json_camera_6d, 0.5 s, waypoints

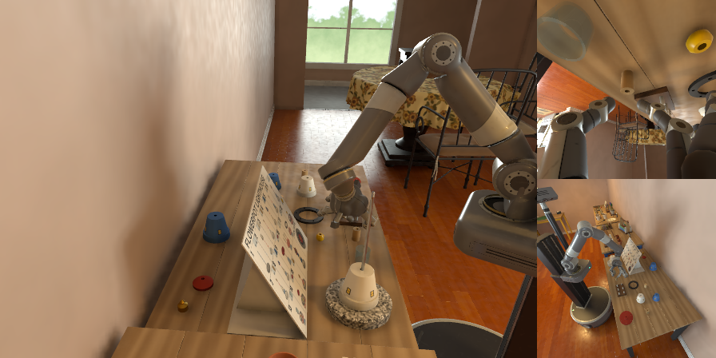R 290 135 1299, 37 54 75, -76 -29 58, 36, tips 0 -31 176, 30 125 157, 0 28 178, -30 125 157. Base. Camera 759, 1 -90 -43
{"arm": {"position": [0.290, 0.135, 1.299], "rotation": [-0.536, 0.789, -0.299, -0.757, -0.293, 0.584], "gripper": 0.036, "thumb": [0.000, -0.031, 0.176], "index": [0.030, 0.125, 0.157], "middle": [0.000, 0.028, 0.178], "ring": [-0.030, 0.125, 0.157]}, "base": [0.000, 0.000, 0.000]}

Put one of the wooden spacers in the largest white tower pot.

{"arm": {"position": [0.289, 0.171, 1.315], "rotation": [-0.535, 0.790, -0.300, -0.757, -0.291, 0.585], "gripper": 0.036, "thumb": [0.000, -0.031, 0.175], "index": [0.030, 0.125, 0.157], "middle": [0.000, 0.029, 0.178], "ring": [-0.030, 0.125, 0.157]}, "base": [0.000, 0.000, 0.000]}
